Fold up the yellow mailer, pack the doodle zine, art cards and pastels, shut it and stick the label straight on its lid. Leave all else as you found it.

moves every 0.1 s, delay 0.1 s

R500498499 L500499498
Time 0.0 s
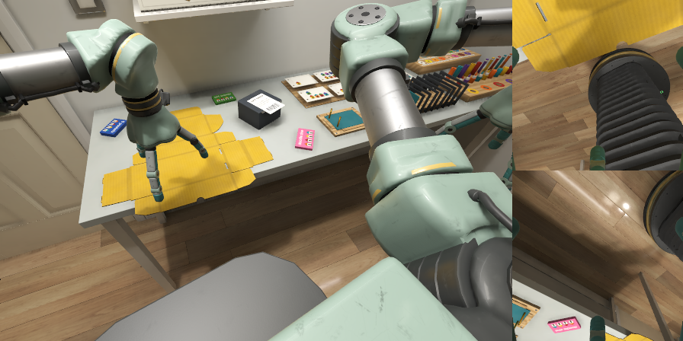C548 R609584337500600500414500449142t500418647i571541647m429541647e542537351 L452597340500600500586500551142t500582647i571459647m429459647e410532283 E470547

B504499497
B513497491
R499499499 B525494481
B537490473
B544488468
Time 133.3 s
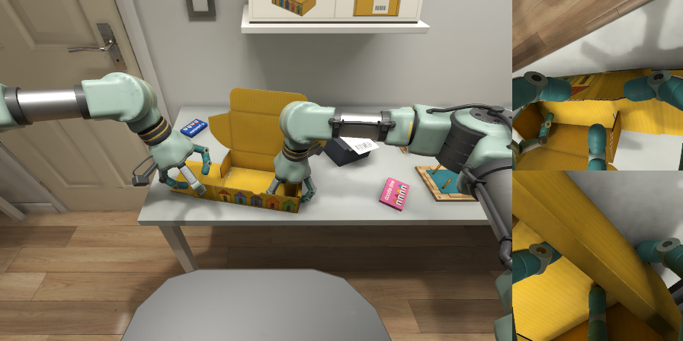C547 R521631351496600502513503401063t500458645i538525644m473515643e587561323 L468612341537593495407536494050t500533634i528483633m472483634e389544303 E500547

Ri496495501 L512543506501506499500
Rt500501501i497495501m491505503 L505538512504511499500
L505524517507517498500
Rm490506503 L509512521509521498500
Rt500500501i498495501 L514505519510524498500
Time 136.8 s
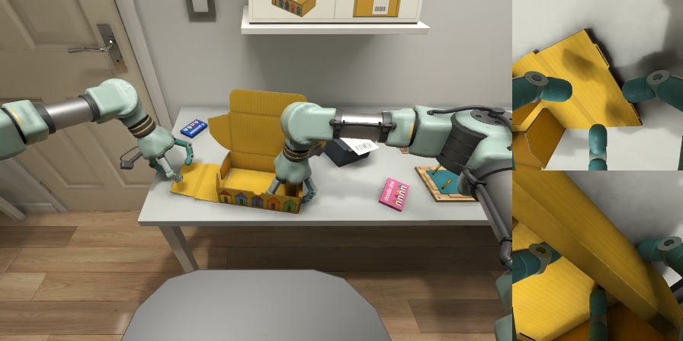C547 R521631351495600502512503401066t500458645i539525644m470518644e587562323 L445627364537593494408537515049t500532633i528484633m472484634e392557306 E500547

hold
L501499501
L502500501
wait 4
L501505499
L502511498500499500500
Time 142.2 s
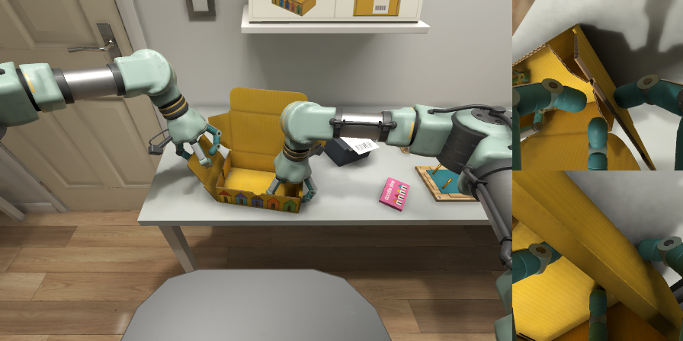C547 R521631351495600502512503401066t500458645i539525644m470518644e587561323 L471609359533594495407533514021t500522629i515491627m485492627e403543313 E500547

L552495491500500497500t500504505i507496506m493496506
L549504492499500496500
L545511493499500494500i501499501m499499501
L527501495500502495500
L506482498501505495500t500501500i501500498m498500499
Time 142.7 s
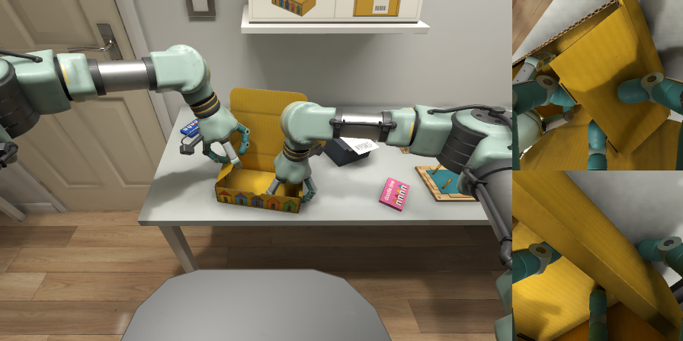C547 R521631351495600502512503401066t500458645i539525644m470518644e587561323 L488607356535594495407535514038t500530634i522486634m479487633e413542318 E500547

L479470502504511498500t500499499i501501499m499500500
L459466504507517499500i502500500m499499500
L445475504509522500500t500501499i504498500m497498500e465495483
L438485505510525501500t500500499i502499500m498499500e463500481
L434494506510526501500t500505499i505497500m495498500
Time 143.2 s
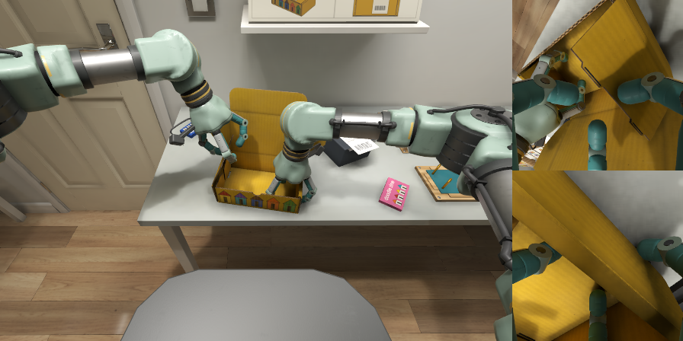C547 R521631351495600502512503401066t500458645i539525644m470518644e587561323 L483599356537593495412537529039t500528633i523487633m477486633e407540315 E500547

L433499506510527502500t500501499i501499500m499500500
L432503507510528502500t500505503i505497503m495497503
L432505507510528502500t500502502i502499501m498498501
L433510507510528502500t500505506i505497506m494496506
L435515507510528502500i502499501m498499501
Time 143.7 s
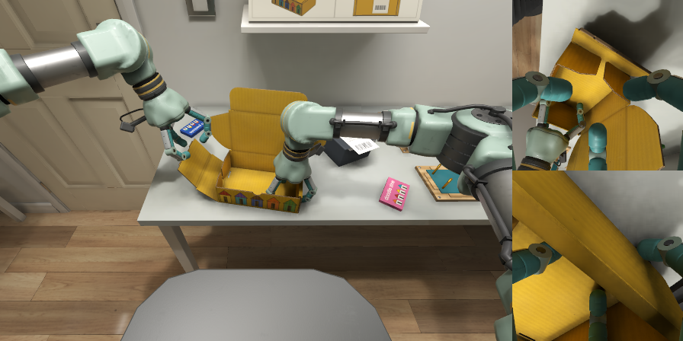C547 R521631351495600502512503401066t500458645i539525644m470518644e587561323 L458598358534594495427529562050t500533634i529483634m472484635e394543307 E500547

L444523507510527502500t500505505i505497506m495497506
L455531506509526502500t500503504i501500501m499500501
L472538504508524501500t500503504i504498506m496498506e492524495
L488541502507521501500e498524499
L498534501505516501500e501520500
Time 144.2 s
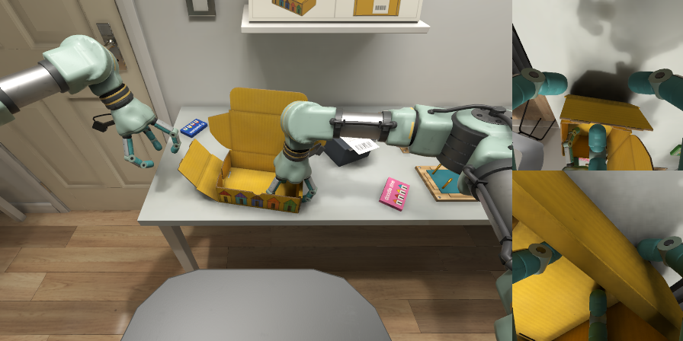C547 R521631351495600502512503401066t500458645i539525644m470518644e588561323 L438607360530595496453519586061t500539642i533481640m467481640e386552301 E500547

hold
Lt500502500
hold
hold
hold
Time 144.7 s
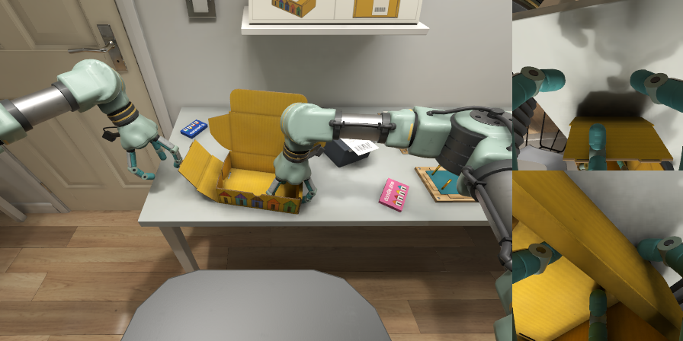C547 R521632351495600502512503401066t500458645i539525644m470518644e587562323 L437616360529596496465515593066t500541643i536480643m465480644e386558301 E500547

L516493498
L532486495
L548479492
R500517495497500501500 L556477491m499500500
L560480490
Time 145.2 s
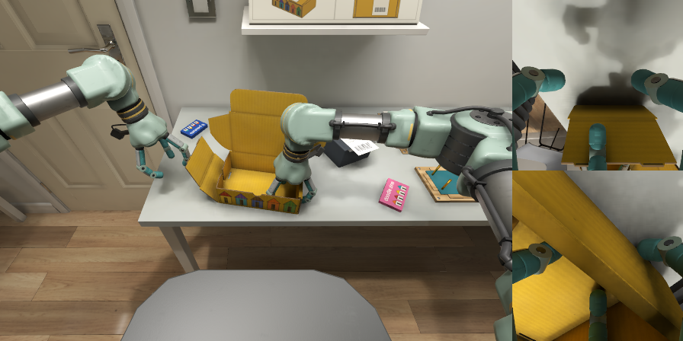C547 R521632351495600502512503401066t500458645i539525644m470518644e588562323 L446613359529596496465514593066t500542643i536480643m465480644e389556303 E500547

L562486490t500500501i501499501m499499501
L561496490500500497500m498499501e529496520
L559506491499500495500t500502503i503498503m496497503
L550518492499500492500m496497503
L540526494499500492500t500499500i499501500m500500501
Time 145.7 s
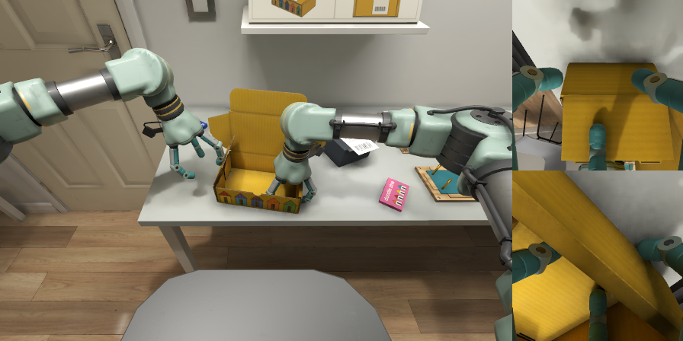C547 R521631351495600502512503401066t500458645i539525644m470518644e587561323 L468609356531595496466516593071t500543645i538478645m463478646e398553310 E500547

L528529495500500497500t500494498i492504498m506504498
L519528496501500504500t500488496i484509495m513508495
L513523496504500513500t500479493i474515489m524514490
L508519496507500520500t500479492i475515487m525515488
L505517495510499524500t500480490i474513484m526515484
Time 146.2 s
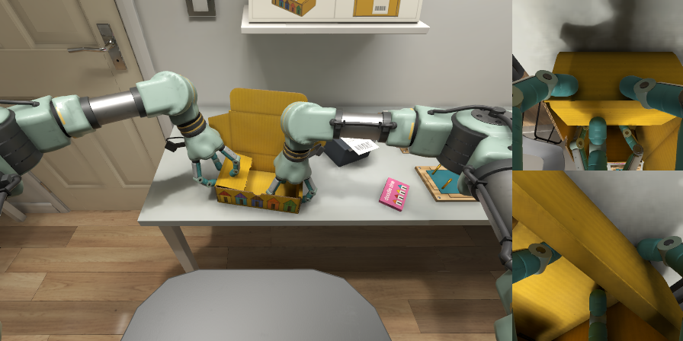C547 R521631351495600502512503401066t500458645i539525644m470518644e588561323 L477619354529596497465514593036t500528641i523490640m478488640e404558314 E500547

L505518494512499524500t500488493i483506490m515509490
L504521494511499519500t500496497i493500495m507503494
R499517496 L504523494510500513500t500502497i504491499m495496497
L502526493508500507500t500509497i512485501m488492499
L501524494506500503500t500506497i511487502m491493499
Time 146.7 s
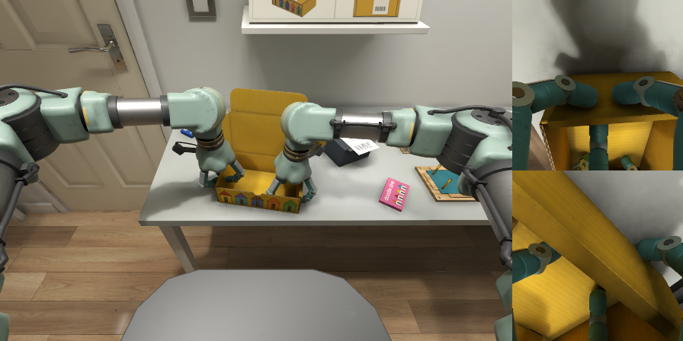C547 R521631351495600502512503401066t500458645i539524644m471517644e587561323 L477625354503599511463491592024t500524635i516497631m483491633e412553318 E500547

L499517495505500500500t500504499i509490501m493495500
L498512496504500499500t500505500i498497500m501500499
L497510496504500499500t500495497i484507492m514508493
L497508497504500500500t500485492i474514483m525514484
L498506498503500500500t500479489i471515478m528516478
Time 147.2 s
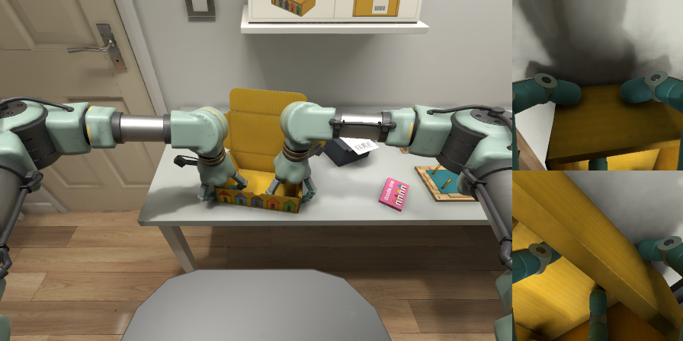C547 R521631351495600502512503401066t500458645i539525644m470518644e587561323 L477631352503599517463485592035t500528632i521491631m478489631e411558318 E500547

L498504498502500500500i475509482m527514480
L499503498502501500500t500483489i478504487m528514480
L501500498t500487493i482501493m522510487
L501501498502501500500t500487493i482500494m523511486
Lt500487492i483498494m523512484
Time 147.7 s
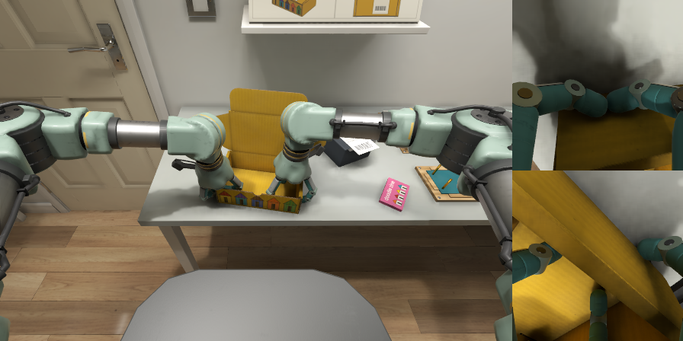C547 R521631351495600502512503401066t500458645i540525644m471518644e587561323 L475632351503598521463482591010t500517629i508504624m487494628e410559317 E500547

L501504498501500500500t500487490m523512481
L500505498501500500500i483497492
Li483497491m524513478
L500504498501501500500t500489492i483502485m524512479
L500504498501501500500
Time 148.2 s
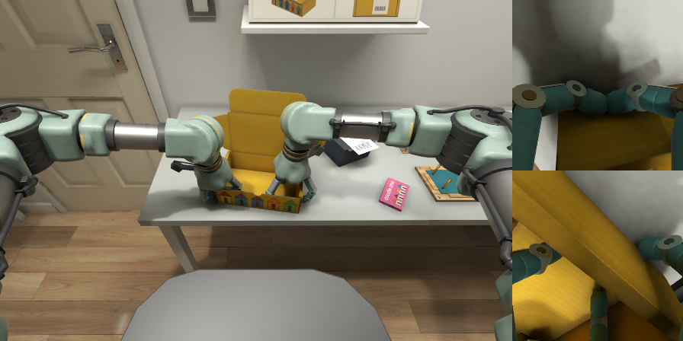C547 R521631351495600502512503401068t500459645i540524644m468520644e587561323 L475632351503597523462480590009t500515628i506504627m487494630e409559317 E500547

L500504498501501500500
hold
hold
hold
R501498496
R501479496
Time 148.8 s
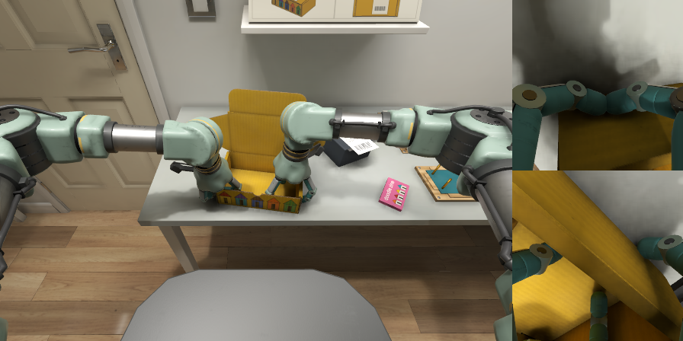C547 R520631351495600502512502401068t500459645i540524644m468520644e587561323 L475632351504597524462479590009t500515628i506504627m487494630e408560316 E500547

R501459497
R501441498
R499432498500502500500t500495501i501501502m495503500
R496434499500504499500t500498501i499500502m498501500
R488444501499511498500
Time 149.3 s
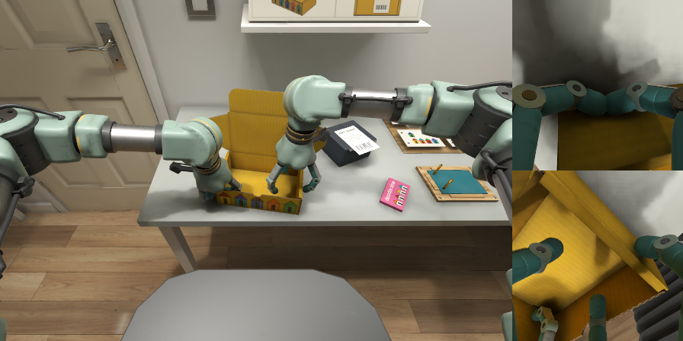C548 R521616349495600500512501401074t500456646i541523646m462522646e588552321 L475632350504597524462479590009t500515628i506504627m487494630e407559315 E500547

R479459504499519496500t500502499i499501501m502499500
R469477507499526494500t500509499i490494498m512493497
R462492510500531493500t500503497i497498497m504498496
R458503512500534493500t500502497i497498496m501499497
R456509513501535493500t500506498i491495497m507496498
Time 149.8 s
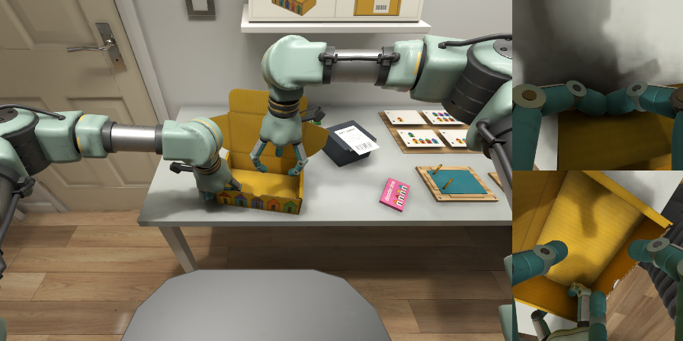C548 R512604351501600500484500401061t500461645i534520645m468519643e578538323 L475632350504597524462479590009t500515628i506504627m487494630e408559315 E500547

R456512514501535493500t500500497i499500496m500500496
R455514513502535492500t500502494i499499494m501499494
R456516513502535492500i501501495m499501495
R459517511503534493500t500503495i499499495m501500496
R470513508503525495500
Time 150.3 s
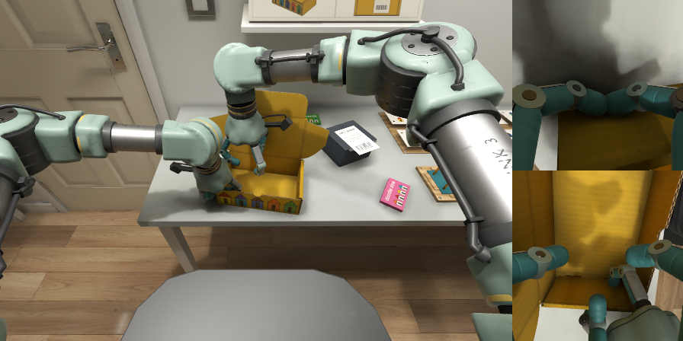C548 R495609356511599498442505418055t500464638i531518638m470518637e553536325 L475632350504597524462479590009t500515628i506504627m487494630e408559315 E500547

R483507504502515497500t500504499i497498499m503498499
Rt500506500i490494496m510494495
Rt500498501i500500499m499500499
Rt500499500i500500499m499500499
Rt500497499i505503501m494503502
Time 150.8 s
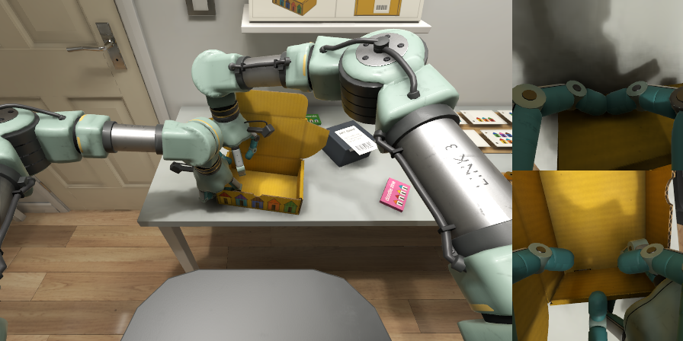C548 R489612357514599498429509430045t500467637i525514634m475515634e541537324 L475632350504597524462479590009t500515628i506504627m487494630e408559315 E500547

hold
Rm498501501
hold
R502500499
hold
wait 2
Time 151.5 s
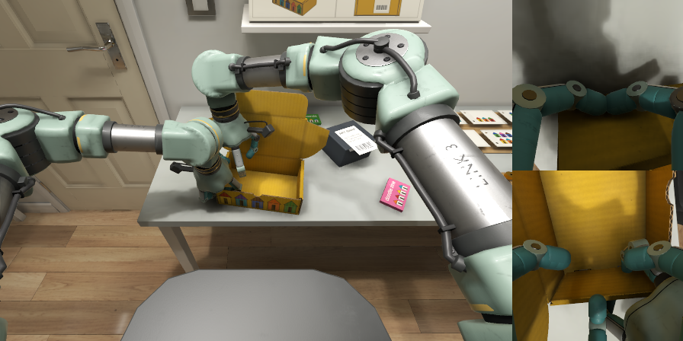C548 R489612357514599498429509430052t500466635i529517635m471517635e541538324 L475632350504597524462479590009t500515628i506504627m487494630e408559315 E500547

hold
R501509499
R502518499500501500500
R502525499
R501525499 L500504498
R501524499 L500505498
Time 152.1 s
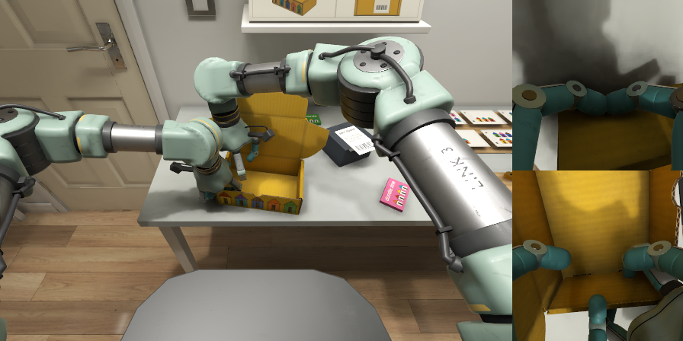C548 R489616357514599498429509430051t500466635i529517635m472516634e541540325 L475632350504597524462479590009t500515628i506504627m487494630e408559315 E500547

R503525498e496516501 Lt500490493m524512478
R504516498m495503505
R505503498m492504508 L500505498m524512476
R504488497m490507510 Lm524512477
R503478497m489507510
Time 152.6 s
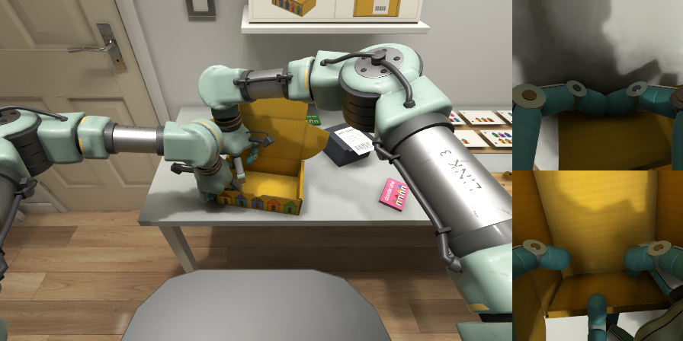C548 R489618359510599500428507431047t500466635i529517635m476513629e542542326 L475633350504597524462479590008t500515627i506504626m487494631e408560316 E500547

R501478498m490507508
Rm493505504
Rm502499498
Rm505497496
hold
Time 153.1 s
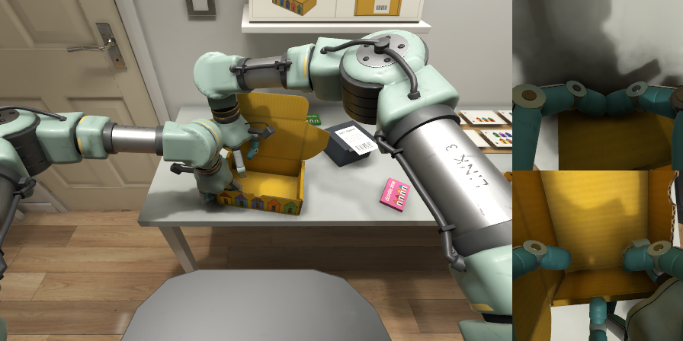C548 R489612357514599498429508430056t500466635i529517635m466520639e541538324 L476632350504597524462479590008t500515627i506504626m487494631e408560315 E500547

hold
R502493498m501499499 L499502499
R502488496 L499501499500500501500
R500487494500497500500 L497501496500497501500
R496491492500494500500 L495501493500494501500
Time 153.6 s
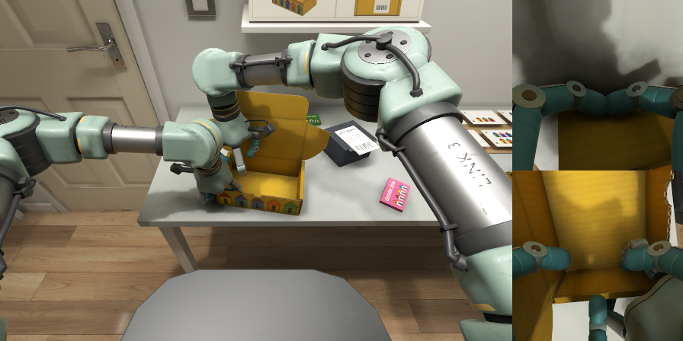C548 R490610357514599498429509431052t500466635i529517635m470517635e541537324 L475632350504597524462479590008t500515627i506504626m487494631e408560315 E500547

R492495491500491500500 L492501488500491501500
R489497490500489500500 L491501485500489501500
R488498491500488500500 L491501485500489501500
R490499491500489500500 L492501486500489501500m524513477
L494501490
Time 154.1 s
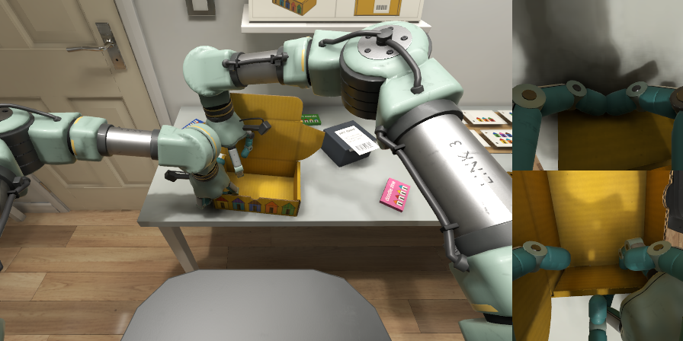C548 R486609354514599500438509422052t500466635i529517635m470517635e540535323 L473632346502597525452479585008t500515627i506504626m487494631e407558314 E500547

R499499496500497501500t500501500m501499500
R512499496501504503500t500501499i500500499m501499499
R526499496501511506500t500502498i499499498m502499498 Lt500492495i484501487m522513479
R535499495501519508500t500503498i496498498m504498498e548490502 L499500498t500495497i487500491m519511483
R538499495501525511500t500502499i498499499m502499499e554491501 Lt500497499i491499494m514508489
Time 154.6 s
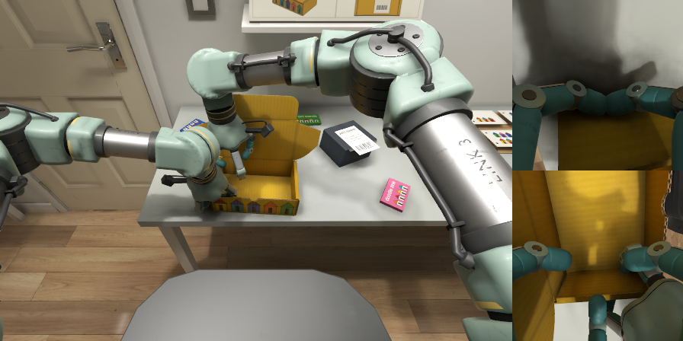C548 R489609353511599500436508423049t500467634i528516634m472516634e543535324 L472632344500597525448479583008t500515627i506504626m487494631e406558314 E500547

R536500495500529512500t500503499i495498498m504497498 Lt500499499i497500498m505503497
R535501496499530512500t500508496i489494494m511494494 Lt500501500i500499500m500499500
R534501496498531512500t500499500i498499499m502499499 L499499499t500502500i502499500m499499500
R534502496497531512500t500505498i494496498m506497498 Lt500501500i501499500
R534503496497531513500t500499502i504502503m496502503 L500498499t500501499i502499500m499499500
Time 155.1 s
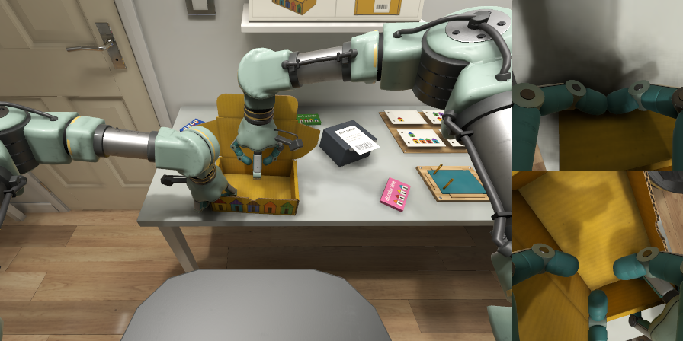C548 R502609352496600498413496452035t500472632i521512630m479512630e564531324 L472632344500597524448479583011t500517627i507504626m486493631e406557314 E500547

R535503495496531513500t500501501i502501502m498501502 L500496499t500503500i504497501m497498500
R535503495496531513500i503502502 L499490499t500507503i514488504m492495501
R533503495496529512500 L498483500t500503503i510489504m494496501
R524502496498522509500 L498474500t500507504i512488504m492495501
L498469500t500503503i505493503m497498501
